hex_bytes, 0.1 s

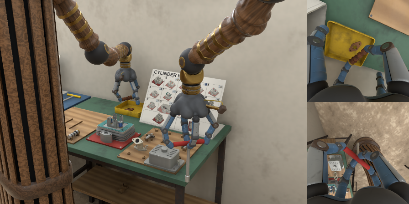R 119 569 1083, 0 100 0, -97 0 -23, 103, tips 0 -61 178, 14 0 178, 0 61 178, -13 0 178. L -156 735 1954, 1 100 -5, -80 -2 -60, 62, tips 0 40 178, 115 0 177, 0 -42 178, -121 0 175. Base. Camera 807, 0 36 93, 100 0 0

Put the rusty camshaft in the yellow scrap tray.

8008008008008008008C78008008008008008008008008008008008007FE7F68798117FD80FC18800800800800800800800800800800800800800800800
